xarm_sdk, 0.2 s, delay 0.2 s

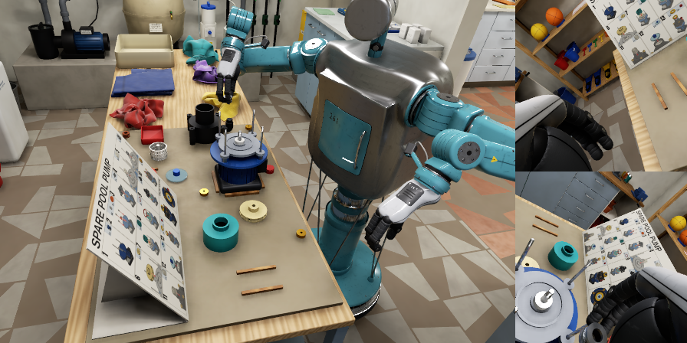R 443 -218 271, -1 -1 -100, 81 58 -1, 18, tips 15 30 124, 24 63 125, 7 63 125. L 428 392 214, 0 0 -100, -100 0 0, 33, tips 15 -23 124, 24 -71 125, 6 -70 125. Base. Camera 954 649 735, -48 -65 -59, -83 55 7
right.set_servo_cartesian([442.7, -217.8, 271.0, -179.4, 0.2, 125.8])
right.set_gripper_position(160)
right.move_thumb(14.9, 30.1, 124.1)
right.move_index(24.1, 62.9, 125.3)
right.move_middle(6.7, 63.4, 125.0)
left.set_servo_cartesian([428.3, 391.7, 213.8, -179.9, 0.1, -90.1])
left.set_gripper_position(291)
left.move_thumb(14.8, -22.9, 124.4)
left.move_index(24.0, -71.0, 125.4)
left.move_middle(6.3, -70.4, 125.0)
base.move(0.0, 0.0, 0.0)

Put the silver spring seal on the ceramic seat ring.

right.set_servo_cartesian([449.0, -137.7, 231.8, -180.1, 0.0, 129.9])
right.set_gripper_position(31)
right.move_thumb(15.9, 40.2, 121.3)
right.move_index(23.1, 57.4, 123.6)
right.move_middle(6.5, 58.8, 123.3)
left.set_servo_cartesian([428.5, 391.9, 213.3, -179.9, 0.0, -90.1])
left.set_gripper_position(289)
left.move_middle(6.3, -70.3, 125.0)
base.move(0.1, 0.2, 0.0)
